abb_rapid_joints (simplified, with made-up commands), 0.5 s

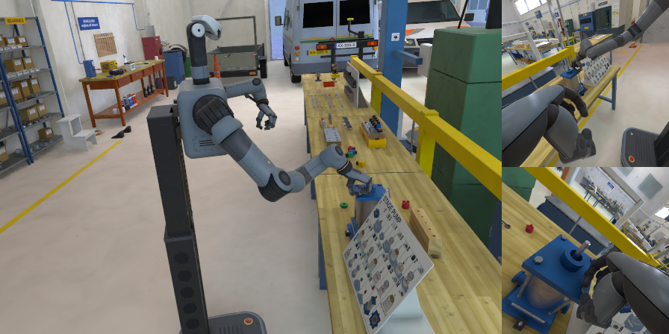R joints 31 25 -51 85 1 -71 74, 635 -111 222, 6 -2 -100, 96 -27 7, 2, tips 17 33 108, 25 58 109, 6 44 75, -13 41 67. L joints -33 68 33 119 118 -84 -33, 331 379 394, -33 -28 -90, -64 77 0, 10, tips 18 -28 108, 26 -65 109, 6 -44 74, -13 -40 67. Torso joints 913. Base. Camera 46 -1383 933, 11 92 -38, 99 -14 -7
T_ROB_R: MoveAbsJ [31.2,25.5,-50.7,84.8,1.0,-71.4,73.8], v10, fine, tool0;
T_ROB_R: g_MoveTo 2.2;
T_ROB_R: Set_thumb [17.4,32.5,107.6];
T_ROB_R: Set_index [25.0,58.4,108.9];
T_ROB_R: Set_middle [5.6,44.2,74.7];
T_ROB_R: Set_ring [-13.1,40.6,66.5];
T_ROB_L: MoveAbsJ [-32.8,68.3,33.2,119.0,118.0,-84.0,-33.2], v10, fine, tool0;
T_ROB_L: g_MoveTo 10.2;
T_ROB_L: Set_thumb [17.7,-27.6,108.0];
T_ROB_L: Set_index [25.6,-64.9,109.0];
T_ROB_L: Set_middle [5.6,-43.6,74.4];
T_ROB_L: Set_ring [-13.1,-40.5,66.5];
Set_torso [913.1];
Set_base [0.0,0.0,0.0];

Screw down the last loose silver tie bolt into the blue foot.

T_ROB_R: MoveAbsJ [33.5,16.7,-48.7,76.3,-4.9,-84.7,89.3], v80, fine, tool0;
T_ROB_R: g_MoveTo 0.1;
T_ROB_R: Set_thumb [20.4,48.9,99.0];
T_ROB_R: Set_index [23.9,42.1,98.7];
T_ROB_R: Set_middle [5.6,44.2,71.7];
T_ROB_R: Set_ring [-13.1,40.6,63.5];
T_ROB_L: MoveAbsJ [-32.7,68.3,33.0,118.8,118.0,-84.0,-33.3], v10, fine, tool0;
T_ROB_L: Set_thumb [18.0,-27.5,108.0];
T_ROB_L: Set_index [26.1,-65.0,109.0];
T_ROB_L: Set_middle [5.6,-43.7,74.4];
T_ROB_L: Set_ring [-13.2,-40.4,66.1];
Set_base [-0.1,0.0,0.0];
